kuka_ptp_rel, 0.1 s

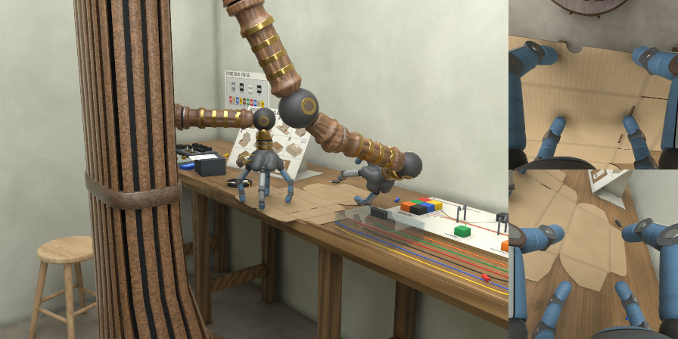R joints 40 21 -38 51 83 -82 -8, 645 -148 99, 13 92 -37, 95 -22 -20, 110, tips 0 -65 179, 64 0 179, 0 64 179, -64 0 179. L joints -46 -13 13 101 3 -88 -5, 394 62 24, 1 0 -100, -78 62 0, 141, tips 0 80 179, 77 2 179, 0 -80 179, -82 3 179. Torso joints 628. Base. Camera -651 -1582 594, 51 83 -23, 85 -52 -1

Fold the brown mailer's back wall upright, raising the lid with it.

R: GRIP(110.6)
L: PTP_REL {A1 -0.39, A2 0.84, A3 -0.20, A4 -0.58, A5 -0.21, A6 -0.06, A7 -1.29}
L: GRIP(140.4)
L: SET_index({index_x 2.9, index_y -2.2, index_z -0.2})
L: SET_ring({ring_x 1.0, ring_y -1.6, ring_z 0.0})
